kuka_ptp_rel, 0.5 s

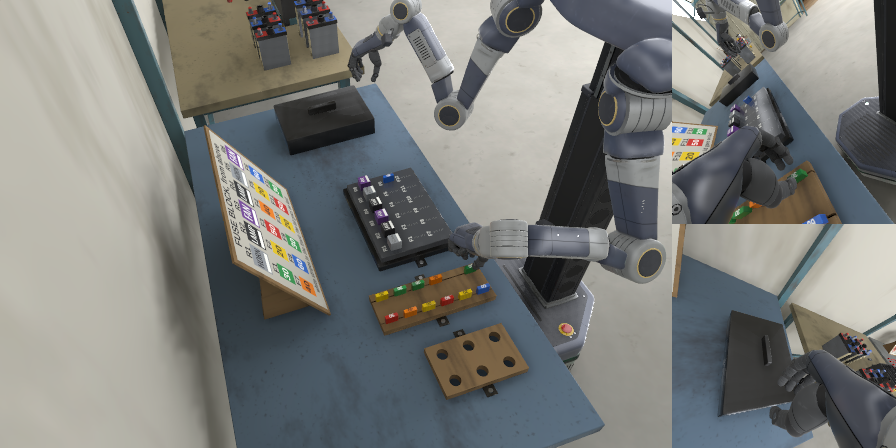R joints 19 27 29 117 -3 -105 -17, 383 -450 168, 0 1 -100, 83 -56 0, 30, tips 15 25 124, 21 69 125, 4 69 125, -12 70 122, -28 72 109. L joints 75 31 -72 104 70 -102 -72, 358 202 65, 0 -1 -100, -1 100 -1, 17, tips 15 -31 124, 24 -63 126, 6 -63 126, -10 -40 66, -21 -39 60. Torso joints 589. Base. Camera 785 795 993, -13 -65 -75, -95 29 -8

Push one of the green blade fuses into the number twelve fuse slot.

R: GRIP(30.3)
L: PTP_REL {A1 2.72, A2 -3.04, A3 -2.77, A4 -2.70, A5 -3.47, A6 1.68, A7 -4.61}
L: GRIP(4.7)
L: SET_thumb({thumb_x -0.1, thumb_y -5.2, thumb_z 0.0})
L: SET_index({index_x 0.1, index_y 7.0, index_z 0.1})
L: SET_middle({middle_x -0.1, middle_y 6.7, middle_z 0.9})
